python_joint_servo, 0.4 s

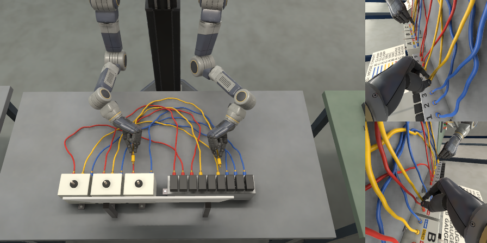R joints 3 18 0 90 45 -65 -113, 589 -108 66, 78 2 -62, 1 100 4, 0, tips 15 38 125, 17 54 126, 6 45 63, -10 43 56, -22 42 51. L joints -9 27 38 84 40 -79 -129, 611 227 67, 78 7 -62, -12 99 -3, 0, tips 15 -38 124, 16 -55 126, 6 -46 62, -10 -43 56, -22 -42 51. Torso joints 609. Base. Camera 1076 81 1202, -47 1 -88, 1 100 0
right.servo_j([0.044, 0.320, 0.001, 1.575, 0.791, -1.135, -1.965])
right.gripper.move(0.000)
right.move_thumb(0.015, 0.038, 0.125)
right.move_index(0.017, 0.054, 0.126)
right.move_middle(0.006, 0.045, 0.063)
right.move_ring(-0.010, 0.043, 0.056)
right.move_little(-0.022, 0.042, 0.051)
left.servo_j([-0.158, 0.476, 0.659, 1.467, 0.690, -1.374, -2.246])
left.gripper.move(0.000)
left.move_thumb(0.015, -0.038, 0.124)
left.move_index(0.016, -0.055, 0.126)
left.move_middle(0.006, -0.046, 0.062)
left.move_ring(-0.010, -0.043, 0.056)
left.move_little(-0.022, -0.042, 0.051)
torso.move(0.609)
base.move(0.000, 0.000, 0.000)

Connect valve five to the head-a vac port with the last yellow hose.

right.servo_j([0.003, 0.478, -0.029, 1.338, 0.833, -1.091, -2.019])
right.move_thumb(0.017, 0.067, 0.113)
right.move_index(0.022, 0.024, 0.112)
right.move_ring(-0.010, 0.044, 0.055)
right.move_little(-0.021, 0.042, 0.051)
left.servo_j([-0.142, 0.556, 0.608, 1.311, 0.694, -1.396, -2.318])
left.move_thumb(0.016, -0.050, 0.120)
left.move_index(0.018, -0.042, 0.121)
left.move_middle(0.006, -0.046, 0.063)
left.move_little(-0.021, -0.041, 0.051)
